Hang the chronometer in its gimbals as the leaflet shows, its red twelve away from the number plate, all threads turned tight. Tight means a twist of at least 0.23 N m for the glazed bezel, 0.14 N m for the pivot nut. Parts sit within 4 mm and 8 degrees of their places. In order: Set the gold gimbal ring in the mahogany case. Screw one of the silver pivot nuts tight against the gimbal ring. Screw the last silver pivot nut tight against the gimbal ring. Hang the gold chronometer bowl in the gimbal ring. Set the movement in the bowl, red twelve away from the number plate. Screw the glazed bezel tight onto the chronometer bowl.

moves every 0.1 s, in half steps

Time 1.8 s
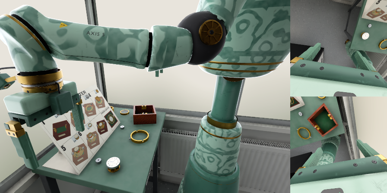C521 R521557489501600500532500595110e589514470 L449554313499600500532500595110e522502322

hold
R510498484500496500500 L513498507500504500500
R524494460500488500500 L532498522500512500500
R538490433500482500500 L550500532500520500500
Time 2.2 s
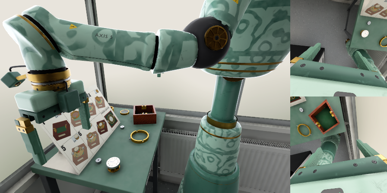C521 R524556483501600500527500596110e592515468 L453554316499600500538500593110e525504322

R552488412500476500500 L559500539500524498500
R555488406500474500500 L554500533500520498500
R550488411500476500500 L539500526500514498500
R537490433500480500500 L521500515500508498500
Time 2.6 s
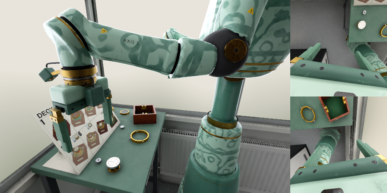C521 R535553464500600500509500600110e603516458 L463554323499600500549500587110e535509325

R526494453498486500500 L508500508
R515498473499492498500
R507500489
R502500499500500500500 L500500500
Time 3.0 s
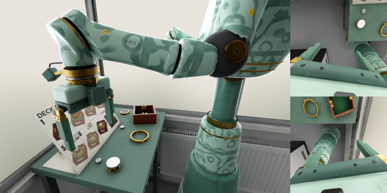C521 R537553459500600500504500600110e607516455 L464554323500600500550500587110e536510325

hold
hold
hold
B499500497
B498501491
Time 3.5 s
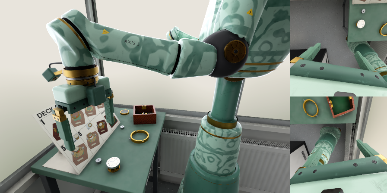C521 R538553459500600500505500600110e608516455 L463554324500600500550500586110e536510325

B496501482
B494502472
B493503463
B491503455
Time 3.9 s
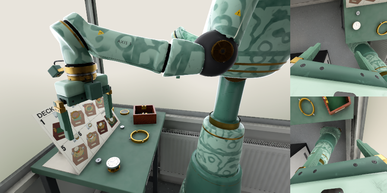C521 R546553462500600500514500599110e614516452 L459554334500600500558500581110e532510328

B489503446
B488504440
B486505433
B485506427
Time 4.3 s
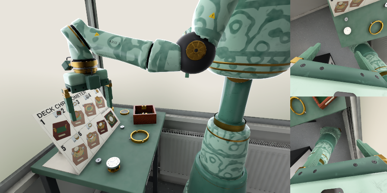C521 R563553464500600500532500595110e627516442 L454554355500600500572500569110e525510335

B485506424
B484506421
B483506420
B483506417
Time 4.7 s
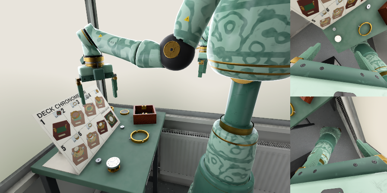C521 R585553463500600500554500584110e642516426 L453554382500600500587500550110e517510346

B484506419
B484506420
B484506421
B485506426
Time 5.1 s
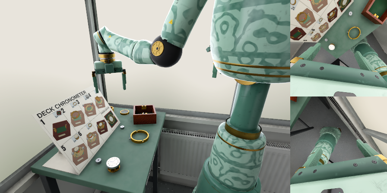C521 R606553456500600500572500569110e652516407 L458554408500600500596500528110e512510358

B485505430
B486505436
B488504443
B490503450
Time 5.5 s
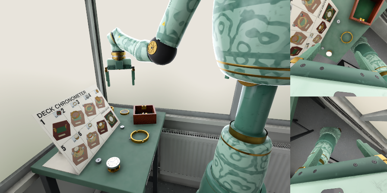C521 R621553447500600500584500555110e658516390 L467554428500600500600500510110e511510369

B492503458
B493503467
B495502475
B497501485
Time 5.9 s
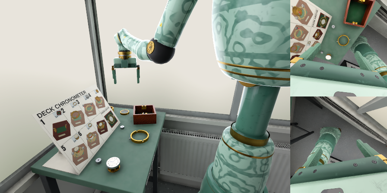C521 R627553442500600500588500547110e659516380 L472554437500600500600500501110e510510375

B499500494
hold
hold
hold
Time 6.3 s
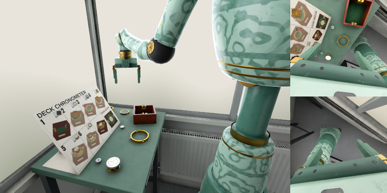C521 R627553442500600500589500547110e659516379 L473554438500600500600500500110e511510376

hold
hold
R500502500 L500502500
R500512500e500512500 L500512500e498512500
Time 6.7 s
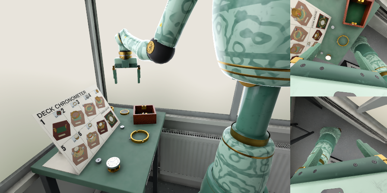C521 R627553442500600500589500547110e659516380 L473555437500600500600500500110e511510376

R502524500e500526500 L500524500e497526497
R502536499e500538500 L500536498e497538497
R500546500e504542501 L500544500e495540497
R500552500e508542502 L500552500e493542494
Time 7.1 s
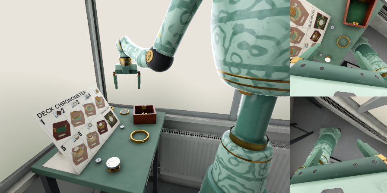C521 R627562442500600500588500547110e660523380 L473564437500600500600500500110e510517375

R500550500e508542502 L500550500e495540495
R500544498e504540501 L500544500e497540497
R500542498e500542500 L500542500e497540497
R500540500e500542500 L500540500e497540497
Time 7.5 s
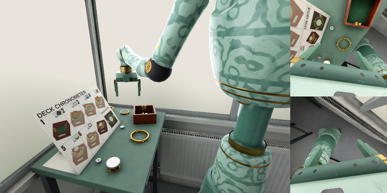C521 R627572442500600500588500547110e661532380 L473574438500600500600500500110e509525375

R500538500e498542500 L500538498e499542498
R500538500e498542500 L500538498e499542498
R500540500e498542500 L502540500e497542497
R500544500e500542500 L500542500e495540497
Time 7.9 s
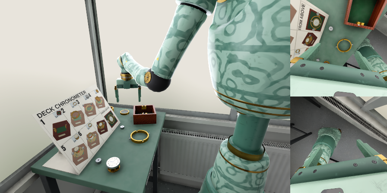C521 R627581442500600500588500547110e661541380 L473582437500600500600500500110e508534374

R500542500e500542500 L500540500e495540497
R500540498e500542500 L500540500e495540497
R500540498e498542500 L500540500e495540497
R500540500e500542500 L500542500e493540496
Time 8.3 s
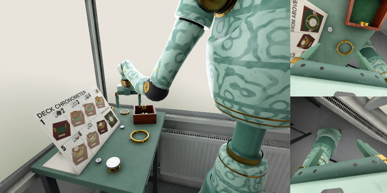C521 R627590442500600500588500547110e661550380 L473591438500600500600500500110e507543373

R500536500e496542499 L500536498e491540496
R500528500e488540497 L500526498e491538496
R500514500e490524498 L500514500e489520495
Le491504496
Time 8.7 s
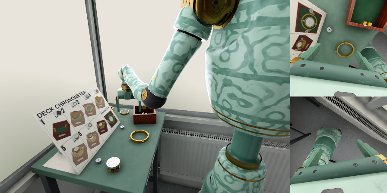C521 R627595442500600500588500547110e659558379 L473596437500600500600500500110e505550372

hold
hold
hold
hold
L514514485500510500500
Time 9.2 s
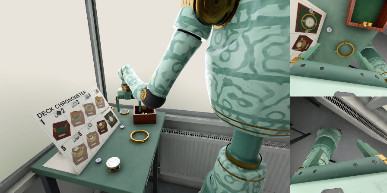C521 R627595442500600500588500547110e659558380 L473596437500600500600500500110e504550372

L528532470500522500500
L542550452500532500500
R500500498 L550558444500540500500
L550560446500540500500
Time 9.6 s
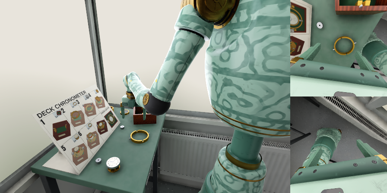C521 R627595442500600500588500547110e659558380 L481606428500600500598500478110e507552360

L539554456500534500500
L525544471500524498500
L514534485500516498500
L508524494
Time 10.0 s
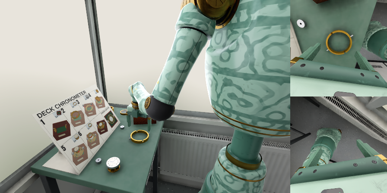C521 R627595442500600500588500547110e659558380 L487616422500600500591500459110e508551353

L502516499
L500510500
L500506500
L502504499
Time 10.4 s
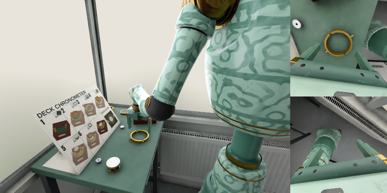C521 R627595442500600500588500547110e659558380 L487619422500600500591500459110e508551353

L502502500
hold
L500500500
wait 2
L498512501502500500500
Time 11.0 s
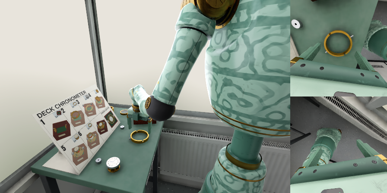C521 R627595442500600500588500547110e659558380 L487619422500600500591500459110e508551353

L497528503
L498544501
L500550500
L500536500
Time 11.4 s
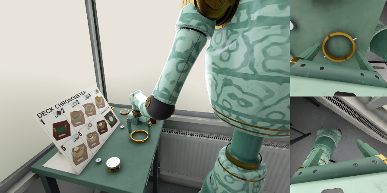C521 R627595442500600500588500547110e659558380 L487628422500600500591500459110e509552355

L500518500
hold
L500502498500500502480
hold
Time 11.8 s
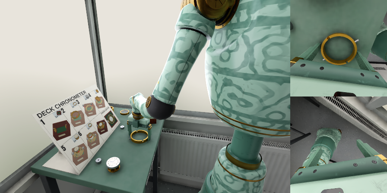C521 R627595442500600500588500547110e659558380 L487630422500600501591501459108e509552356

hold
L500500500
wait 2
L500472500500488500500
L499442504500474500500
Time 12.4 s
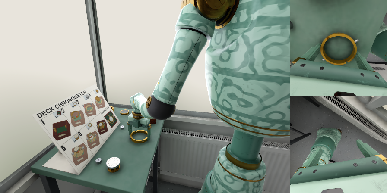C521 R627595442500600500588500547110e659558380 L487628422499600500592501462103e509552355

L502412519500460500500e522508503
L504394536500448500500
L506400563500440500500
L510422587498440500500
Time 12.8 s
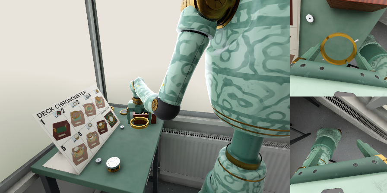C521 R627595442500600500588500547110e659558380 L488609429500600501600501496103e515554361

L513446608498440500500
L513470618500442502500
L516486625501442502500
L516494623502442500500
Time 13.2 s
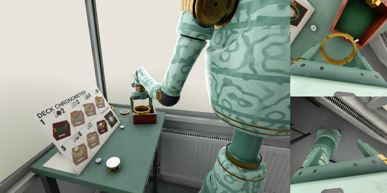C521 R627595442500600500588500547110e659558380 L491602453499600499592501540103e520552387

L514500612502446500500
L511504599502452500500
L508510572504464501500
L504514542503478503500
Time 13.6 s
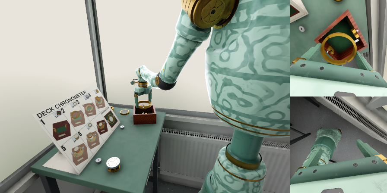C521 R627595442500600500588500547110e659558380 L493603474500600499572501569103e520543406

L502514517502488500500
L501512504
L500510500
L500504500
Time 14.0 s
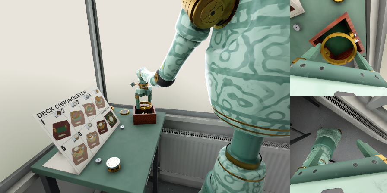C521 R627595442500600500588500547110e659558380 L494607476500600500569500573103e519541409

L500502500
hold
hold
hold
hold
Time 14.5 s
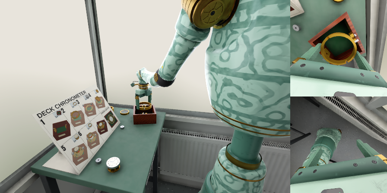C521 R627595442500600500588500547110e659558380 L493607476500600500569500573103e519541409

L500502498
L501506496501500502500
L501512496
L502516499
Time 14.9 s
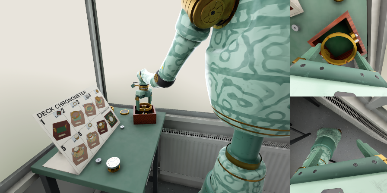C521 R627595442500600500588500547110e659558380 L494609476499600500569500573103e519542408

L500516500
L500514500
L500514500
L500512498
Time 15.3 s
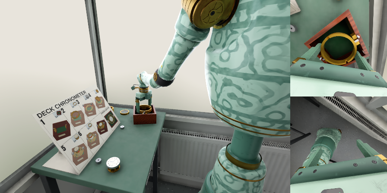C521 R627595442500600500588500547110e659558380 L494613476499600500569500573103e518541409

L500512498
L502512500
L502508500
L500506500
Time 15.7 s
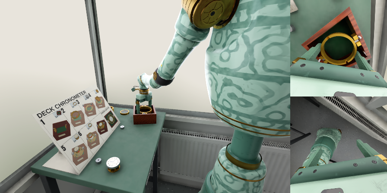C521 R627595442500600500588500547110e659558380 L494616476499600500569500573103e518540410

hold
hold
L500500500500500500510
hold
